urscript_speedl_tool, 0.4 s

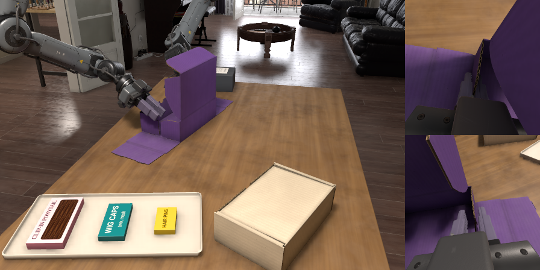R -145 468 1050, 74 54 -41, -49 0 -87, 24. L -3 531 1236, 45 85 -26, -50 0 -87, 6. Base. Camera 552, 0 46 89, 100 1 0

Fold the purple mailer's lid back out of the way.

speedl(in_tool([0.065, -0.166, -0.050, -0.05, 0.20, 0.03]), a=5) # right
rq_move(255) # right
speedl(in_tool([0.000, 0.000, 0.000, 0.00, 0.00, 0.00]), a=5) # left
rq_move(255) # left
set_base([0.000, 0.000, 0.000])
